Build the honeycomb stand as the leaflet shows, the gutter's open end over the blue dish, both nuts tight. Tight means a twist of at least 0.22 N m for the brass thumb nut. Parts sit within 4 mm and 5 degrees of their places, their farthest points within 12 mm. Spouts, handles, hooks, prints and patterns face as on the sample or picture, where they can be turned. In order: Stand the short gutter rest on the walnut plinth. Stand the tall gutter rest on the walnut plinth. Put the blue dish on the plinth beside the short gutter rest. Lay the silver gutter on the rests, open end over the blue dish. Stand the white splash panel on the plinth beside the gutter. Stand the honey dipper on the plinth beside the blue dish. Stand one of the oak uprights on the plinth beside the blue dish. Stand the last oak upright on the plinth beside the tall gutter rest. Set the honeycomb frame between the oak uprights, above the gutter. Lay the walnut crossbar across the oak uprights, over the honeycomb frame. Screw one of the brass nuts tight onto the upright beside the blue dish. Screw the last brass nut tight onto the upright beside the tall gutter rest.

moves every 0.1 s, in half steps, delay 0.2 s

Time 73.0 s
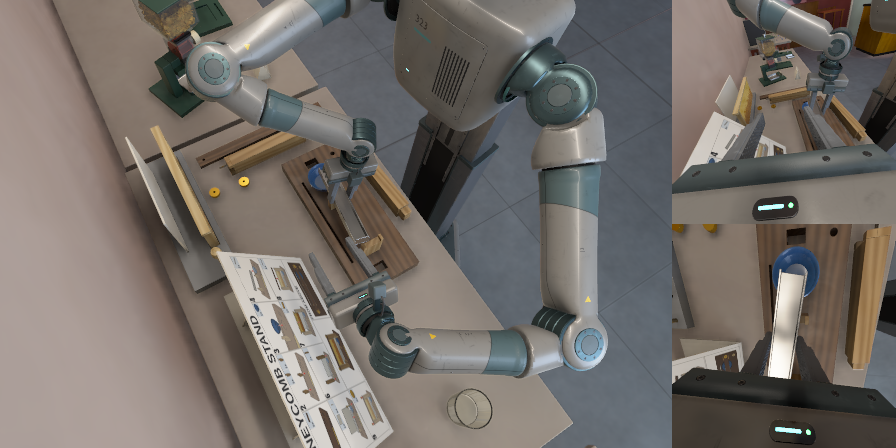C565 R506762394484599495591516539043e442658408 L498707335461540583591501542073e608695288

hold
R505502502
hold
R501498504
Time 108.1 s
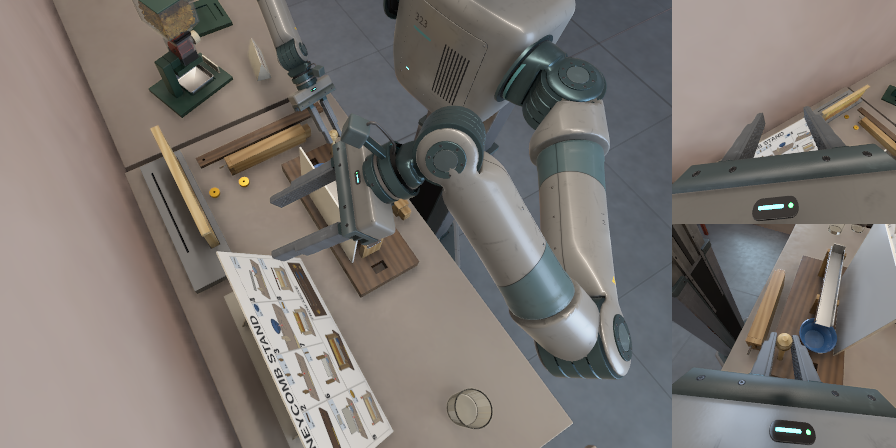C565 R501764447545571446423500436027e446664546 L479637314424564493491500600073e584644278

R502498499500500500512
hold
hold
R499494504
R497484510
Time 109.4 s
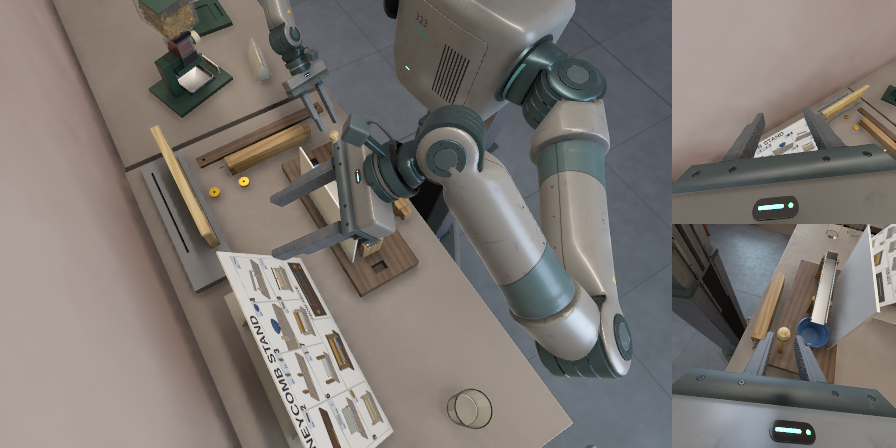C565 R497754453545571446423500436039e453653554 L479637314424564493491500600073e584644278

hold
hold
hold
hold
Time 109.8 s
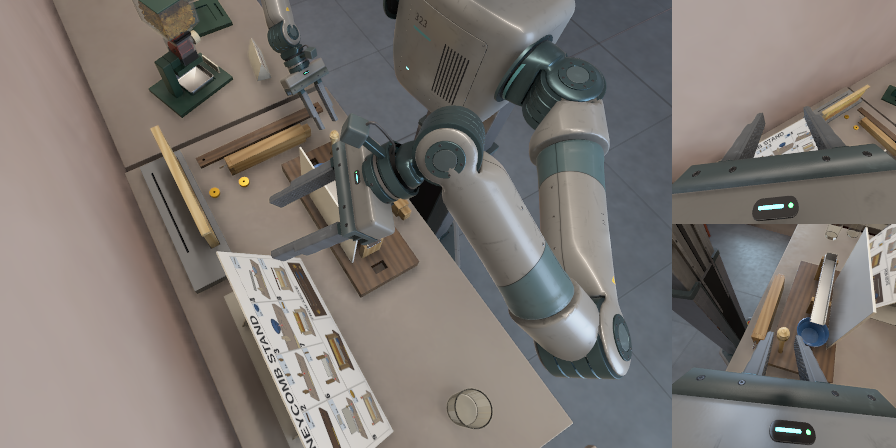C565 R497754453545571446423500436039e453652554 L479637314424564493491500600073e584644278

R504500499
hold
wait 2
R507504495501500502504
R512512492504500505500
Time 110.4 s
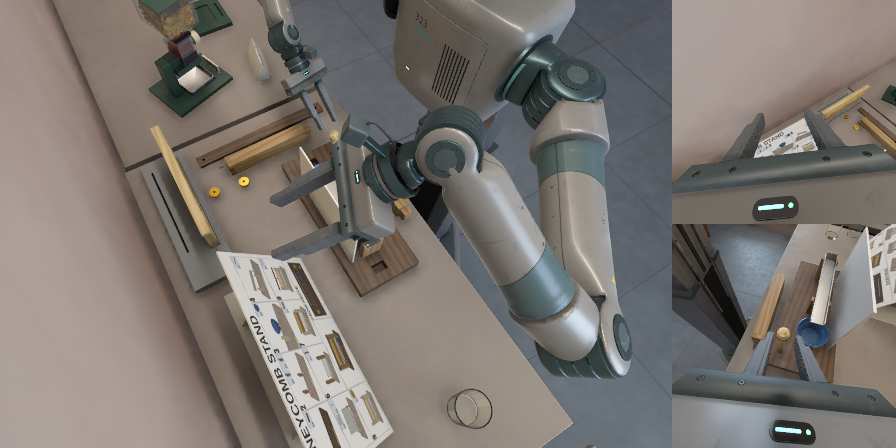C565 R497754453545571446423500436039e453653554 L479637314424564493491500600073e584644278

R519524483505498507500
R526534476507498508500
R526540472505500507500
R524540472
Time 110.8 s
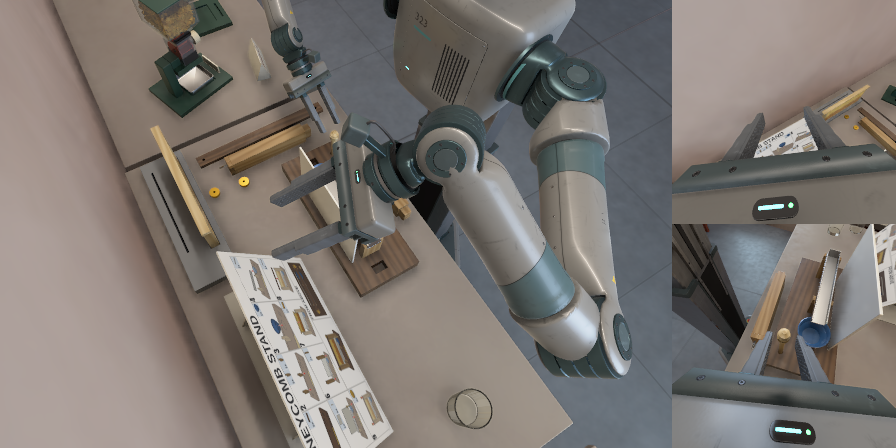C565 R498756451544573448423500436043e451655552 L479637314424564493491500600073e584644278

R519534481
R514524486501500502500
hold
hold
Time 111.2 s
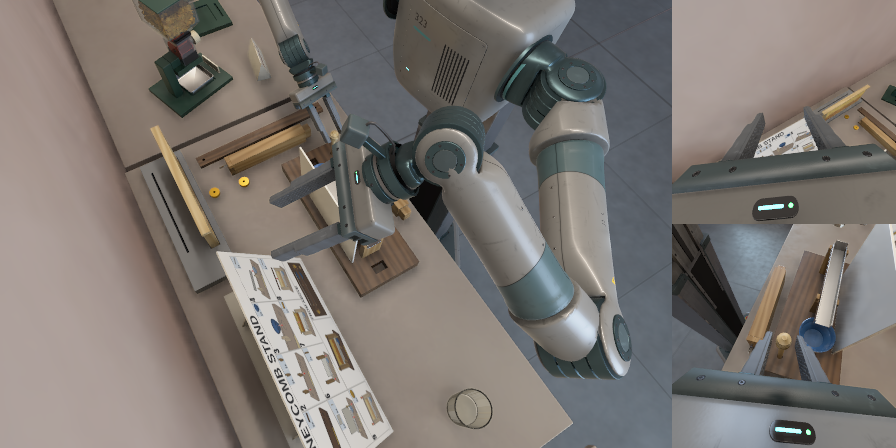C565 R502763447542575449423499436043e446664545 L479637314424564493491500600073e584644278

hold
R504500499500500500482
hold
hold
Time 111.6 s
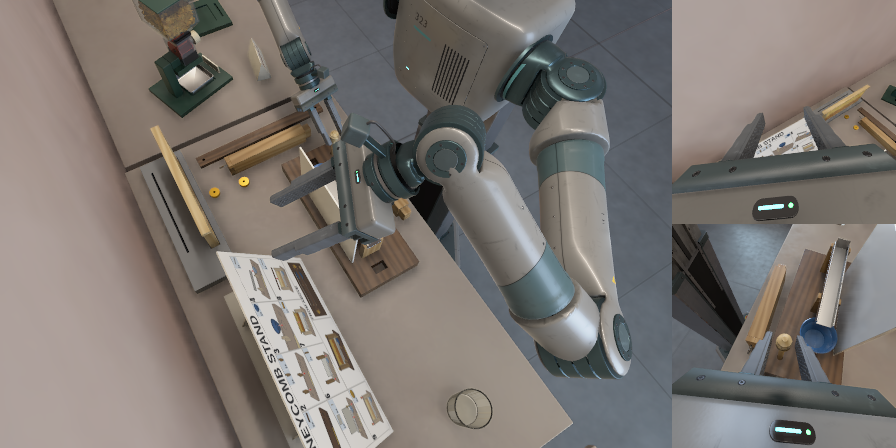C565 R502764446542575449423499436031e446665545 L479637314424564493491500600073e584644278

hold
R503500501
R503498508496498495497
R497498510492500490500
R494498508490500491500
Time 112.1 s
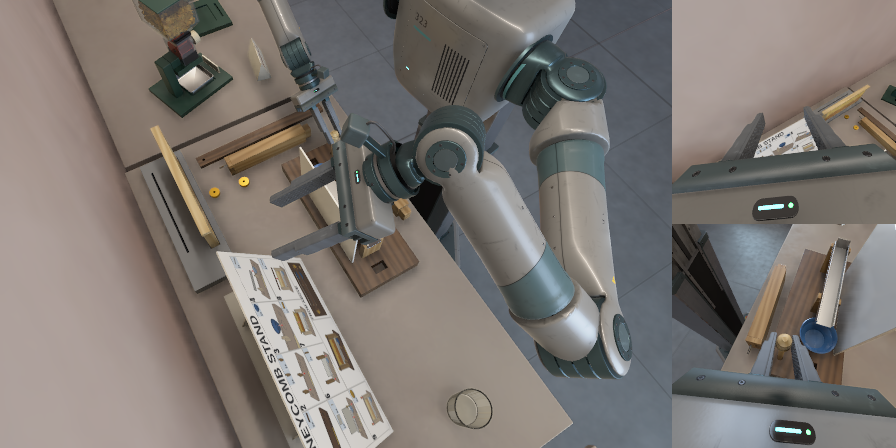C565 R502764446543575449424499435027e446665545 L479637314424564493491500600073e584644278

R495498504
hold
hold
hold
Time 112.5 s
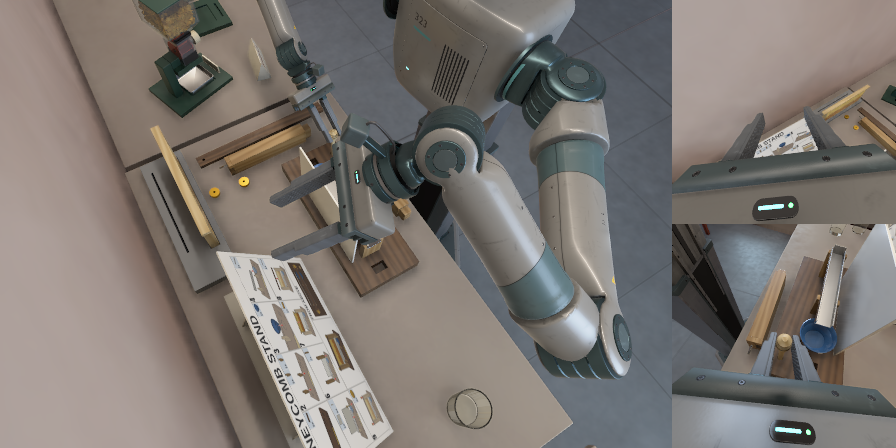C565 R501764447546570446424500435027e446663546 L479637314424564493491500600073e584644278

hold
R502500499501500502517
hold
hold
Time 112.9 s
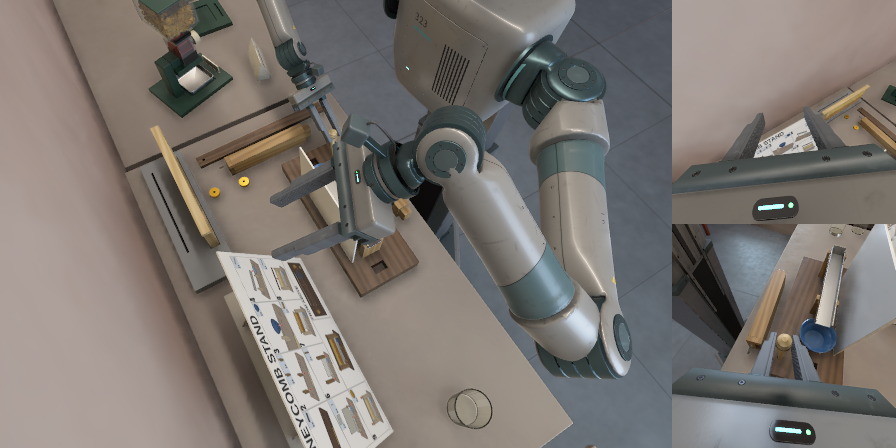C565 R501764447546571446424500435042e446663546 L479637314424564493491500600073e584644278

hold
R501494504
R496486508
R489470517
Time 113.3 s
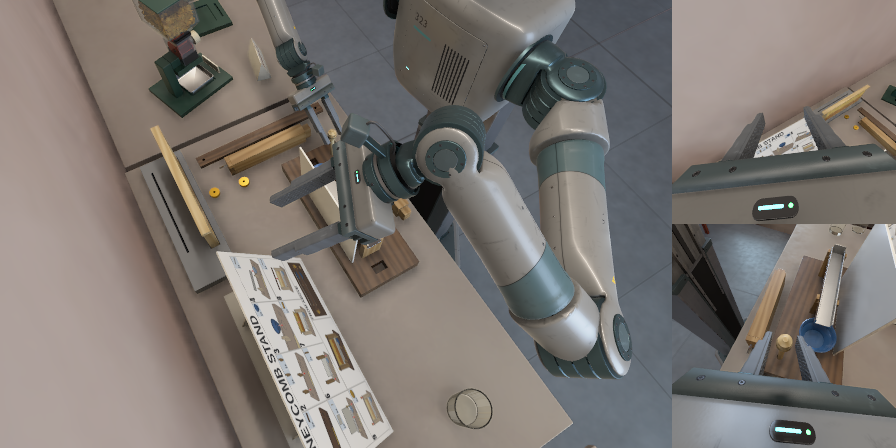C565 R501764447545571446424499435044e446663546 L479637314424564493491500600073e584644278

R481454526
R478446529
R483450525
R489464517
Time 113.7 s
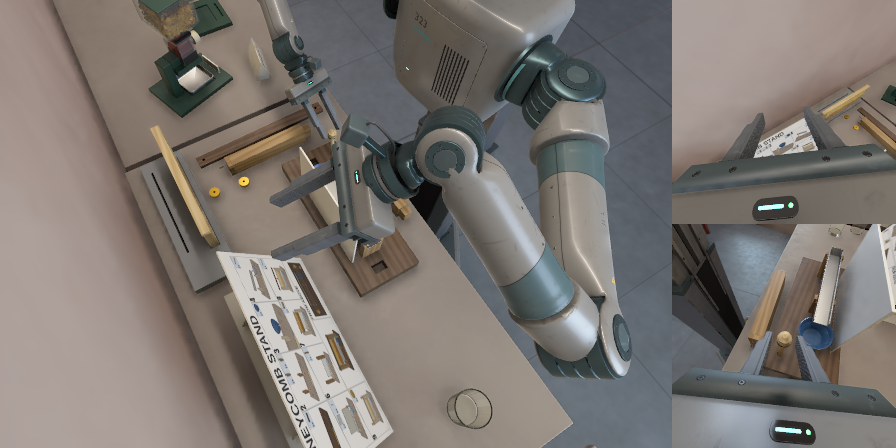C565 R498758451545571446424499435044e450656551 L479637314424564493491500600073e584644278

hold
hold
hold
hold
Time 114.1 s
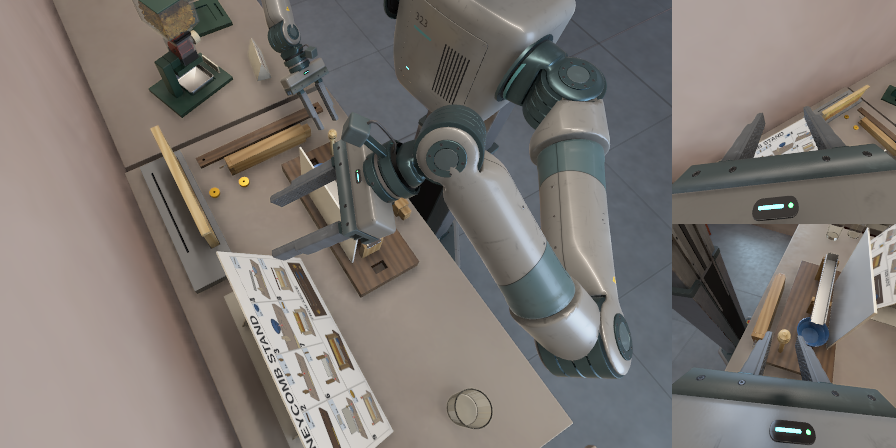C565 R497754453545571446424499435044e453652554 L479637314424564493491500600073e584644278

R503498501
hold
hold
R498500501504504499500
